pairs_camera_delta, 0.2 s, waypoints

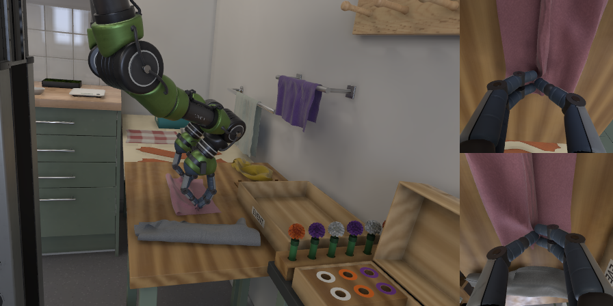R -91 139 1034, -8 95 29, 96 0 28, 0, tips 0 -5 142, 12 6 145, -12 6 145. L -143 80 1215, -8 96 29, -96 0 -28, 0, tips 0 5 143, 12 -8 146, -12 -7 145. Camera 455, 10 -95 -28

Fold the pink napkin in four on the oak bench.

R: position x=-11 y=+7 z=-1 thumb thumb_x=+0 thumb_y=+9 thumb_z=-5 index index_x=+0 index_y=-8 index_z=-3 middle middle_x=+0 middle_y=-7 middle_z=-3 | L: position x=-11 y=+7 z=+0 rotation rx=+0.2 ry=-0.1 rz=+0.6 thumb thumb_x=+0 thumb_y=-10 thumb_z=-5 index index_x=+0 index_y=+10 index_z=-4 middle middle_x=+0 middle_y=+10 middle_z=-4
